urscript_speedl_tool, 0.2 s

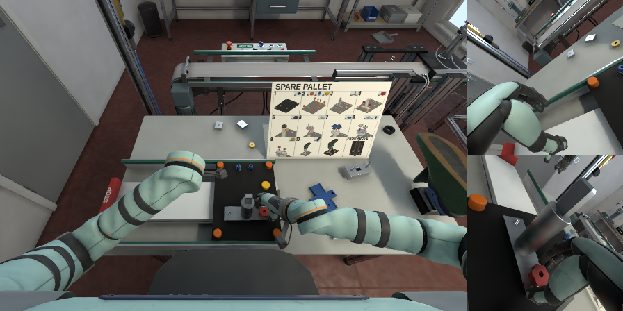R 96 627 220, -7 100 0, -58 -4 82, 37, tips 13 14 105, 20 65 106, 6 64 105. L -120 527 297, 0 100 0, 34 0 -94, 52, tips 12 -7 104, 17 -72 105, 3 -72 105. Base. Head 0 54. Camera 718, 0 82 57, 100 0 0

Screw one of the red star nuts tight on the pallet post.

speedl(in_tool([0.010, 0.002, 0.002, 0.02, 0.01, -1.36]), a=5) # right
rq_move(160) # right
set_thumb([0.000, 0.027, 0.000]) # right
set_index([0.000, -0.025, 0.000]) # right
set_middle([0.000, -0.019, 0.000]) # right
speedl(in_tool([0.000, 0.000, 0.000, 0.00, 0.00, 0.00]), a=5) # left
rq_move(92) # left
set_thumb([0.000, 0.000, 0.000]) # left
set_index([0.000, 0.000, 0.000]) # left
set_middle([0.000, 0.000, 0.000]) # left
set_base([0.000, 0.000, 0.00])
set_head([0.00, 0.00])
